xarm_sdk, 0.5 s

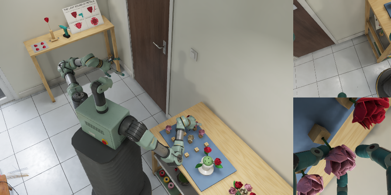R 573 -380 95, 67 -21 -71, 68 -22 70, 45, tips 0 -30 147, 27 16 146, -27 16 146. L 419 222 493, 65 -32 -69, -33 -94 13, 142, tips 0 82 147, 71 -41 147, -71 -41 147. Base. Camera -583 -760 1708, 54 39 -74, 56 -83 -4
right.set_servo_cartesian([572.6, -379.9, 94.6, 135.3, -0.3, 72.6])
right.set_gripper_position(270)
right.move_thumb(0.0, -29.6, 146.5)
right.move_index(26.7, 15.7, 146.3)
right.move_middle(-26.9, 15.8, 146.2)
left.set_servo_cartesian([419.0, 222.5, 492.7, 169.1, -45.2, -11.6])
left.set_gripper_position(850)
left.move_thumb(0.0, 82.0, 146.6)
left.move_index(71.1, -41.0, 146.5)
left.move_middle(-71.1, -41.0, 146.5)
base.move(0.0, 0.0, 0.0)

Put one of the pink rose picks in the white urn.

right.set_servo_cartesian([556.8, -447.9, 176.1, 146.8, 0.9, 70.4])
right.set_gripper_position(247)
right.move_thumb(0.0, -28.1, 146.7)
right.move_index(24.8, 14.6, 146.4)
right.move_middle(-24.8, 14.7, 146.3)
left.set_servo_cartesian([419.0, 222.7, 492.7, 169.2, -45.3, -11.7])
base.move(-0.1, -0.1, 0.0)
